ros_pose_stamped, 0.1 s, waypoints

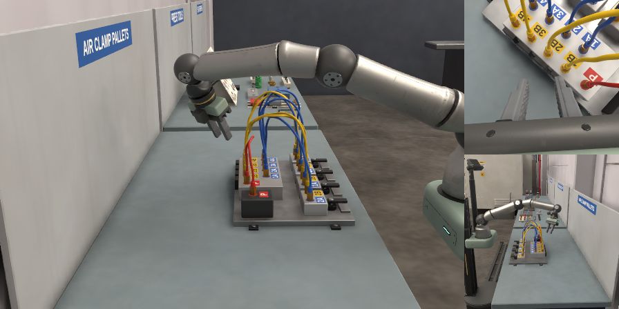R 663 -185 182, -34 -38 -86, -74 67 0, 32. Base. Camera 587 1189 552, 3 -95 -30, -100 -3 -2
pose: {position: {x: 0.6628, y: -0.1847, z: 0.1817}, orientation: {x: 0.392, y: -0.882, z: 0.108, w: 0.238}}
gripper: {position: 0.0318}
base: {forward: 0.0000, left: 0.0000, turn_left: 0.000}

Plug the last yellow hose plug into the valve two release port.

pose: {position: {x: 0.6152, y: -0.1502, z: 0.2992}, orientation: {x: 0.382, y: -0.890, z: 0.098, w: 0.228}}
gripper: {position: 0.0358}
base: {forward: 0.0000, left: -0.0003, turn_left: 0.001}
